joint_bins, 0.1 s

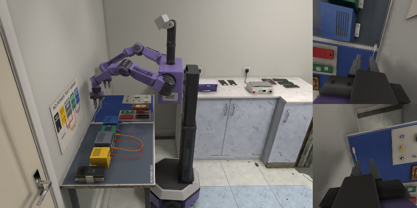R joints 115 21 27 64 -29 -74 125, 629 -313 135, 2 -17 -99, -100 -9 0, 26. L joints 116 -8 25 61 -9 -76 151, 594 85 135, -1 17 -98, 100 8 0, 26. Torso joints 813. Base. Camera 32 1558 944, 7 -89 -46, -100 -7 0

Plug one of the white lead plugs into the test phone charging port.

126 128 128 126 127 130 127 70 127 128 127 128 126 131 128 70 128 128 128 128
